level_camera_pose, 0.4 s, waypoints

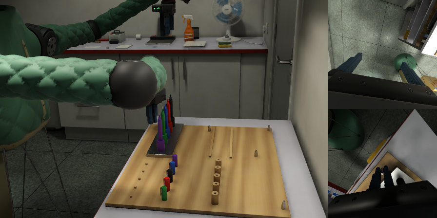R -64 509 1309, 0 100 0, 76 0 65, 10. L 19 236 1812, 0 100 0, -18 0 -98, 110. Base. Camera 555, -1 34 94, 100 4 0
R484627577500600500576500565010 L505559703500600500482500402110 B500500500

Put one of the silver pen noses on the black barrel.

R491602576500600500510500599000 L504559703500600500482500402110
